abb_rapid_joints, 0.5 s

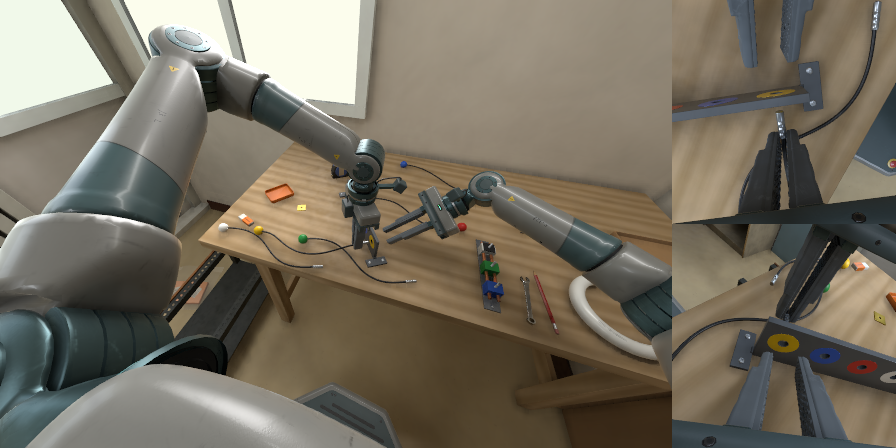R joints 71 25 -78 85 -62 66 -85, 579 61 66, -32 71 -62, 77 58 26, 26. L joints 110 31 -122 118 -83 64 28, 521 140 57, -1 0 -100, -80 -60 0, 8. Torso joints 631. Camera 130 33 557, 63 28 -72, 40 -92 0
T_ROB_R: MoveAbsJ [71.4,25.0,-77.7,85.2,-61.8,66.2,-85.2], vmax, fine, tool0;
T_ROB_R: g_MoveTo 25.9;
T_ROB_L: MoveAbsJ [110.3,30.6,-121.6,117.5,-83.1,63.9,27.6], vmax, fine, tool0;
T_ROB_L: g_MoveTo 7.7;
Set_torso [631.0];

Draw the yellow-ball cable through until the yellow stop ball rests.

T_ROB_R: MoveAbsJ [69.8,23.4,-78.9,86.2,-63.9,63.4,-83.9], vmax, fine, tool0;
T_ROB_L: MoveAbsJ [109.6,27.0,-121.0,113.3,-81.3,63.7,26.7], vmax, fine, tool0;
T_ROB_L: g_MoveTo 0.0;
